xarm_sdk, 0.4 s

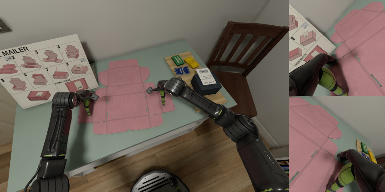R 603 -199 820, -10 2 -99, 97 -21 -10, 96, tips 15 -12 123, 21 106 124, 4 106 125, -13 107 122, -28 104 102. L 682 192 824, -12 2 -99, -97 22 12, 96, tips 15 12 123, 21 -106 124, 4 -106 125, -13 -107 122, -28 -104 102. Base. Camera 286 24 1471, 46 -17 -87, -35 -94 0
right.set_servo_cartesian([603.3, -199.1, 819.6, -174.2, 0.0, 77.6])
right.set_gripper_position(850)
right.move_thumb(15.0, -12.0, 123.1)
right.move_index(21.1, 105.7, 124.2)
right.move_middle(3.6, 106.0, 124.6)
right.move_ring(-12.5, 106.7, 121.6)
right.move_little(-28.1, 104.4, 102.2)
left.set_servo_cartesian([681.9, 192.0, 824.0, 173.2, -0.1, -102.6])
left.set_gripper_position(850)
left.move_thumb(15.0, 12.0, 123.1)
left.move_index(21.1, -105.7, 124.2)
left.move_middle(4.0, -106.2, 125.3)
left.move_ring(-12.6, -106.9, 121.5)
left.move_little(-28.2, -104.4, 102.2)
base.move(0.0, 0.0, 0.0)

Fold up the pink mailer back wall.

right.set_servo_cartesian([601.0, -198.6, 809.1, -173.3, 0.2, 77.7])
right.move_thumb(14.9, -12.0, 123.1)
right.move_index(21.1, 105.6, 124.3)
right.move_middle(3.9, 106.3, 125.3)
right.move_ring(-12.6, 106.7, 121.6)
right.move_little(-28.2, 104.3, 102.2)
left.set_servo_cartesian([681.2, 192.0, 819.0, 173.1, -0.1, -102.6])
base.move(0.0, -0.2, 0.0)
